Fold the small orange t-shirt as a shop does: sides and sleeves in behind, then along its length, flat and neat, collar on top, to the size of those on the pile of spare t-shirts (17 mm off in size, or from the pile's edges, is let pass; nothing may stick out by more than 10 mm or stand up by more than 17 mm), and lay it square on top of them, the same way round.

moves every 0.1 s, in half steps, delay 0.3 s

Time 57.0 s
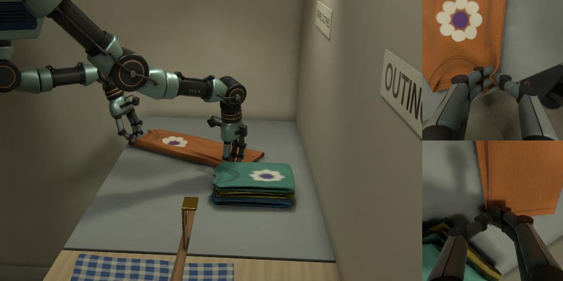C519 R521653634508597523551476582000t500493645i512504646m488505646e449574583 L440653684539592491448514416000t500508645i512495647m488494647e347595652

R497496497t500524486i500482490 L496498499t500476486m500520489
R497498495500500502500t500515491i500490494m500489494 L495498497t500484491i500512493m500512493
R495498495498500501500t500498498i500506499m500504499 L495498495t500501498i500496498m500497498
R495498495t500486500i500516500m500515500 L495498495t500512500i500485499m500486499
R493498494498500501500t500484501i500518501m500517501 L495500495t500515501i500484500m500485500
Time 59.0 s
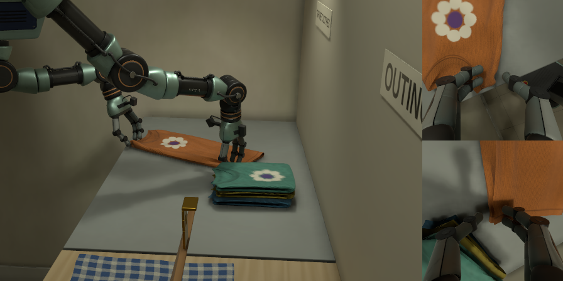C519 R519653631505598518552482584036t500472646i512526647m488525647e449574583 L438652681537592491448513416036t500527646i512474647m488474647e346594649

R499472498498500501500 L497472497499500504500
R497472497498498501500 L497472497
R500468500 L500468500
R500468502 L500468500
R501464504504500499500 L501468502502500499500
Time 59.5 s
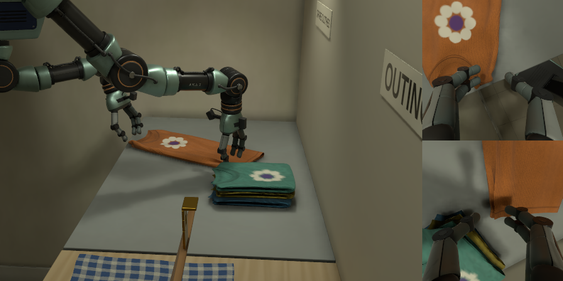C519 R519648630503599515552486584043t500469646i512529647m488529647e448574584 L438648680535593491448511415042t500530646i512471647m488471647e347594647

R500464506 L500480502
R501476502
R500490502502500500500
R498498500
hold
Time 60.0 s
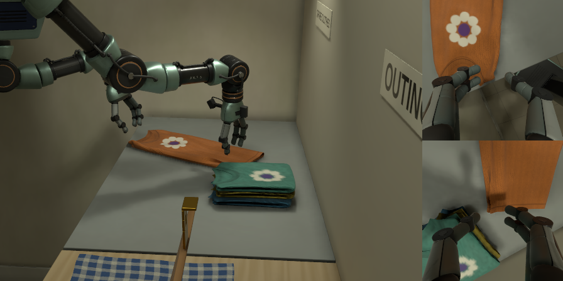C519 R519638631503599516551484584043t500469646i512529647m488529647e447575583 L438640680535593492449512415042t500530646i512471647m488471647e349594646

Rt500498500i500503500m500503500 L500498502t500503500i500497500m500497500
R497492497500504500500 L508492510500504500500
R495484497502508500500t500498500 L516488519500508500500
R493480496503512503500 L522484526500512500500
R493480496503514503500 L524484529500514500500
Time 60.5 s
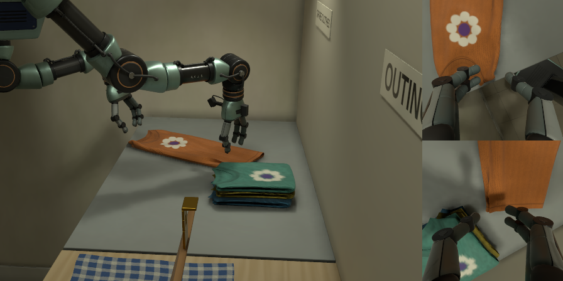C519 R519638631503599517551484584044t500469646i512530647m488530647e448575583 L438640681535593491448511415045t500532646i512470647m488470647e349594646

R491478496503516503500 L528480528500516500500
R491474496503516503500 L530478528500518500500
R489472495503518503500 L534476527500518500500
R491472496503518503500 L535476525500518500500
R488472497505518503500 L538474522500520500500
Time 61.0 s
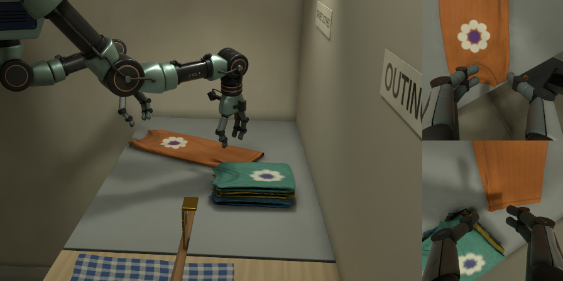C519 R518633631503598519562483577047t500467646i512532647m488531647e446577582 L445636688533594487438511422048t500533646i512468647m488468647e355595657

R488470497505520503500 L540472523500522500500
R486470497505522505500 L541472517500522500500
R486470497505522505500 L542472513500522500500
R486470498505522503500 L544470507500524500500
R486470498505522503500 L545468503500524500500
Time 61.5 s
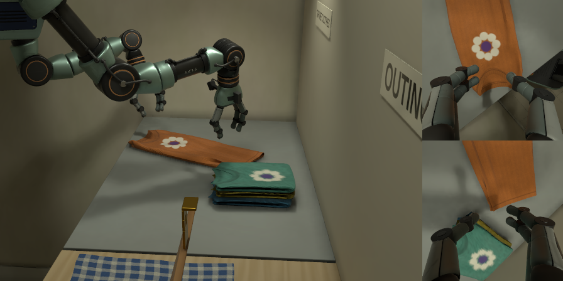C519 R516627630504597522573482566047t500467646i512532647m488532647e443579580 L454631694530594482427511433048t500533646i512468647m488468647e366593669

R485468500505522505500 L546468499500524500500
R484468500505522505500 L547468493500524500500
R485468500505522503500 L549466488500524500500
R484470500505522503500 L546466483500522500500
R483470502505524505500 L547466477500524500500
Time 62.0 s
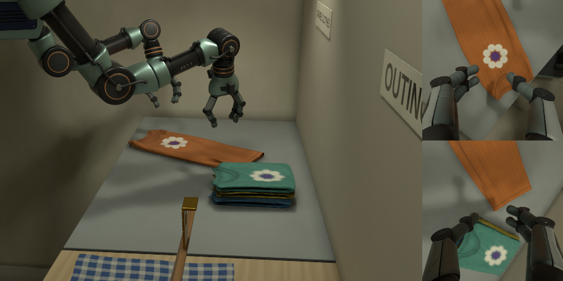C519 R512618630505596526587483547047t500467646i512532647m488532647e441581579 L467623695525594475413510452048t500533646i512468647m488468647e381587675

R483472504505524505500 L546466473500524500500
R484472504505522503500 L547466469500522500500
R483472504505522503500 L546466466500522500500
R483472504503522505500 L545466460500522500500
R482474506503520505500 L544468458500522500500
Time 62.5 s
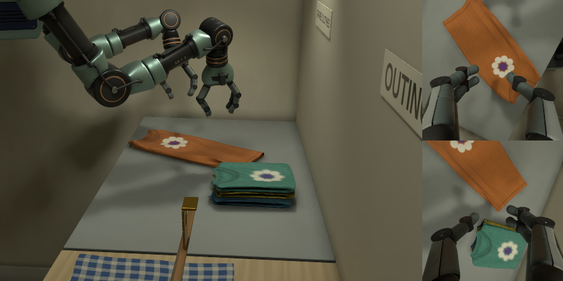C519 R509611631507595529595485527047t500467646i512532647m488532647e438583579 L480615690518594470404510472048t500533646i512468647m488468647e396578676

R484476506505518503500 L542468455500520500500
R484476506505518503500 L539470454500520500500
R484478506503518503500 L537470454500518500500
R484480504503516503500 L534472455500516500500
R484482504503516503500 L532474455500516500500
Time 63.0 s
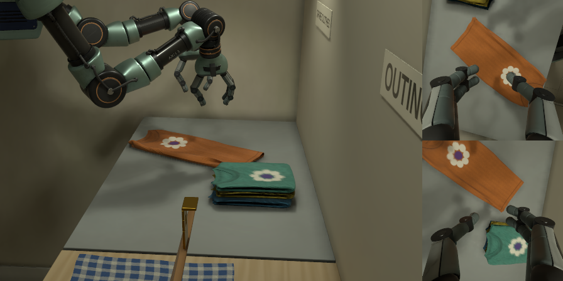C519 R505605632509595531599487510047t500467646i512532647m488532647e435583581 L491607681512594467401509490048t500533646i512468647m488468647e410566673

R486482507503514503500 L530476456500516498500
R488484507503512503500 L525478459499514498500
R489486503501510502500 L522480464498510500500
R491490502 L512486478500506500500
R496494501500502500500
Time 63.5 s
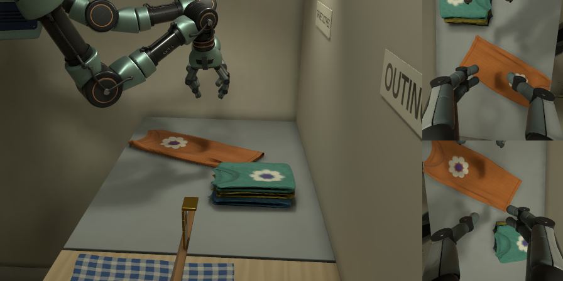C519 R501600634511594533599490494047t500467646i512532647m488532647e432584584 L501601668506594466401509507048t500533646i512468647m488468647e419552670

R498498501
hold
hold
hold
L494498499
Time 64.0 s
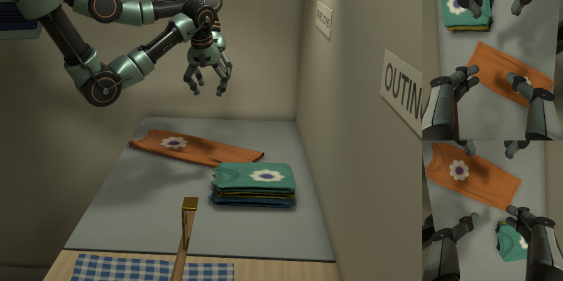C519 R501599634512594533599491490047t500467646i512532647m488532647e431584585 L504599664505594466401509511048t500533646i512468647m488468647e422545670

R498498501 L492498500
hold
hold
hold
B500502498
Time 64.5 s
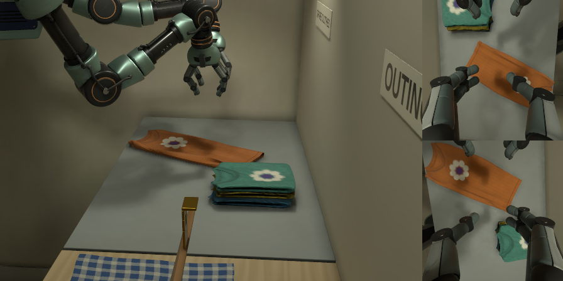C519 R501599635512594533599491490047t500467646i512532647m488532647e431584585 L504599664505594465401509511048t500533646i512468647m488468647e422546669

B500509494
B501520487
B502531480
B502540474
B503549468
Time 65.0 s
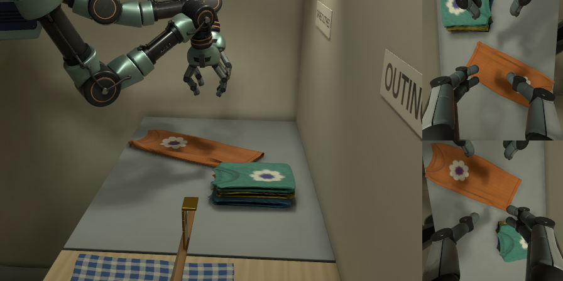C519 R500599634512594533599491489047t500467646i512532647m488532647e430583586 L504599664504594466401509512048t500533646i512468647m488468647e422547670

B503555463
B504561459
B505565456
B505569454
B505570453
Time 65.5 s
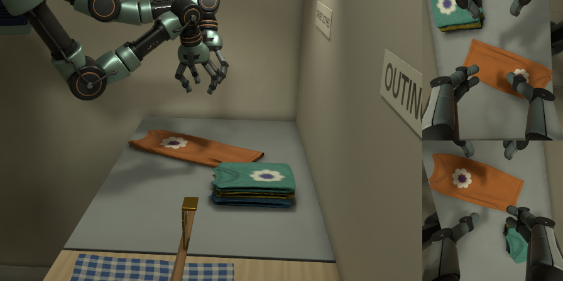C519 R494599642516594531597491478047t500467646i512532647m488532647e420583600 L500599671500594465403509523048t500533646i512468647m488468647e420547684

B505571452
B506568454
B505565457
B504558461
R499500496 B503551465
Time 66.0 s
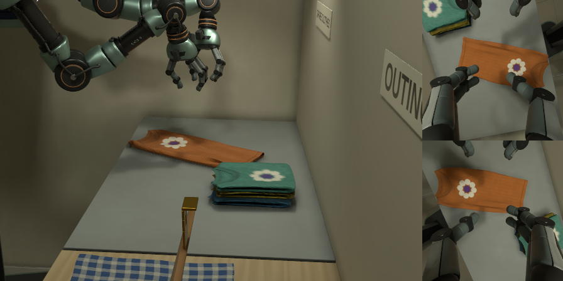C519 R486599653521594528592491462047t500467646i512532647m488532647e407583623 L498599680495594466408509539048t500533646i512468647m488468647e421546706

B503544470
B502534477
B501525483
B500515490
hold
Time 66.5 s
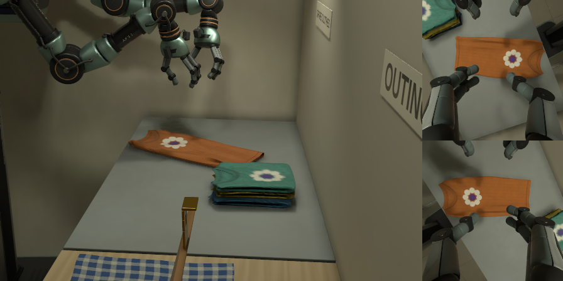C519 R482599662524594525586491450047t500467646i512532647m488532647e399584644 L497599688490594466414509550048t500533646i512468647m488468647e424546724

hold
hold
hold
hold
hold
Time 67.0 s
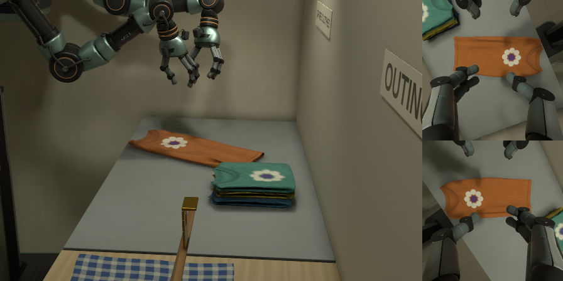C519 R481599663525594525585491448047t500467646i512532647m488532647e397584649 L497599688489594467415509552048t500533646i512468647m488468647e425547729

B500499501
B500493504
B499483510
B499473516
B499464521
